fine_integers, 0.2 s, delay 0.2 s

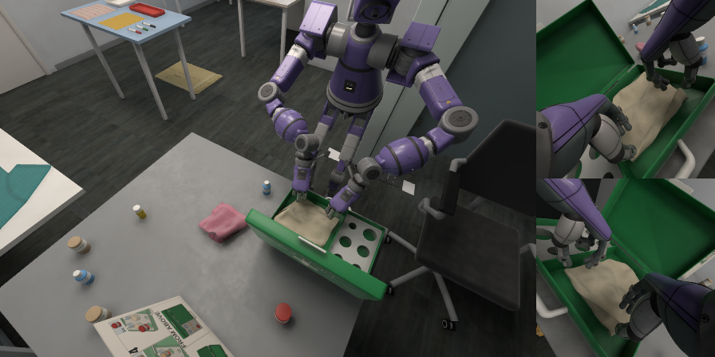R 550 32 815, -7 1 -100, 96 29 -7, 25, tips 15 27 124, 24 67 125, 6 67 125, -10 40 66. L 555 175 814, -7 0 -100, -94 32 6, 25, tips 15 -27 124, 23 -67 125, 6 -67 125, -10 -40 66. Base. Camera 1110 189 1648, -53 -30 -79, -51 86 1
55049,3153,81462,-18374,-24743,578,2452,1502,2733,12446,2375,6686,12525,604,6683,12542,-1023,4003,6624,55521,17470,81415,17967,-25113,-634,2489,1517,-2697,12433,2339,-6681,12513,595,-6689,12537,-989,-4015,6589,0,0,0

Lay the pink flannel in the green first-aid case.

55139,3191,82462,-18372,-24742,597,2441,1533,2670,12466,2389,6735,12517,614,6716,12534,-1021,3972,6613,55563,17569,82434,17965,-25094,-654,2492,1546,-2667,12487,2337,-6688,12511,593,-6684,12540,-995,-4063,6519,8,-20,-1
